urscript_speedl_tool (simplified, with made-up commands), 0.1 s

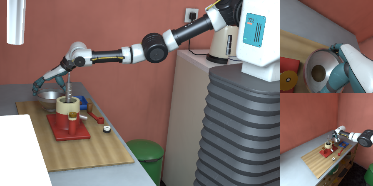R -320 632 1680, 0 100 0, -100 0 1, 96, tips 15 -25 117, 22 117 117, 4 118 119, -12 116 116, -28 108 99. Base. Camera 714, 3 33 94, 100 -8 0

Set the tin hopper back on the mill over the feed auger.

speedl(in_tool([0.001, -0.001, -0.015, 0.00, 0.00, 0.00]), a=5)
rq_move(0)
set_thumb([0.000, 0.000, 0.000])
set_index([0.000, 0.000, 0.000])
set_middle([0.000, 0.000, 0.000])
set_ring([0.000, 0.000, 0.000])
set_little([0.000, 0.000, 0.000])
set_base([0.000, 0.000, 0.00])
